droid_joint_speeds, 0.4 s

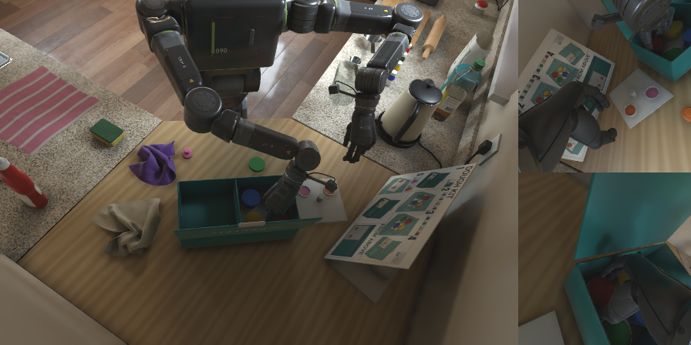R joints 78 -13 -94 51 47 -96 121, 553 67 59, 7 6 -100, 59 -81 0, 49, tips 15 14 124, 25 79 125, 6 79 125, -10 43 56, -22 42 51. L joints 100 80 -102 126 67 -57 41, 411 304 164, 0 0 -100, -98 22 0, 39, tips 15 -20 124, 24 -74 125, 6 -74 125, -10 -40 66, -21 -39 60. Torso joints 393. Base. Camera 926 -199 988, -49 22 -85, 22 97 12

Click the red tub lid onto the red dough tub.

[-0.01, -0.01, 0.00, -0.02, -0.01, 0.01, 0.00, 0.64, 0.000, 0.000, 0.000, 0.000, 0.000, 0.000, 0.000, 0.000, 0.000, 0.000, 0.000, 0.000, 0.000, 0.000, 0.000, 0.00, 0.00, 0.00, 0.00, 0.00, 0.00, 0.00, 0.59, 0.000, 0.000, 0.000, 0.000, 0.000, 0.000, 0.000, 0.000, 0.000, 0.000, 0.000, 0.000, 0.000, 0.000, 0.000, 0.000, 0.000, 0.000, 0.000]
